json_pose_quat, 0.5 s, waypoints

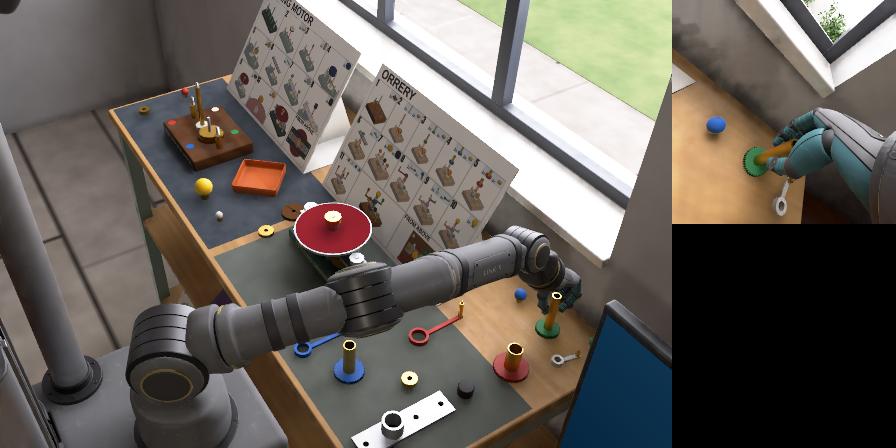R 710 -78 62, 0 0 -100, 99 -14 0, 16, tips 13 24 104, 20 52 105, 6 53 105. Base. Camera -71 -643 1043, 38 64 -66, 86 -51 0
{"arm": {"position": [0.710, -0.078, 0.062], "rotation": [0.001, 0.755, 0.655, 0.000], "gripper": 0.016, "thumb": [0.013, 0.024, 0.104], "index": [0.020, 0.052, 0.105], "middle": [0.006, 0.053, 0.105]}, "base": [0.000, 0.000, 0.000]}

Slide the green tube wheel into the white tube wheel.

{"arm": {"gripper": 0.000, "thumb": [0.013, 0.029, 0.103], "index": [0.020, 0.046, 0.104], "middle": [0.006, 0.048, 0.104]}}
